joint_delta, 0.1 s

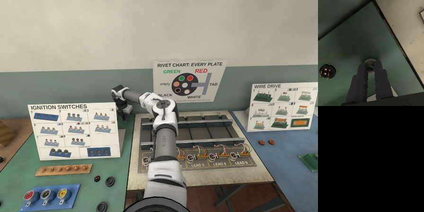R joints 13 88 -104 61 -85 76 -112, 860 193 31, 0 1 -100, -34 -94 -1, 12. Torso joints 678. Base. Camera 254 -4 677, 75 -4 -66, -5 -100 0

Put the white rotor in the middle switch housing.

R512533517518517528512495 B500500500
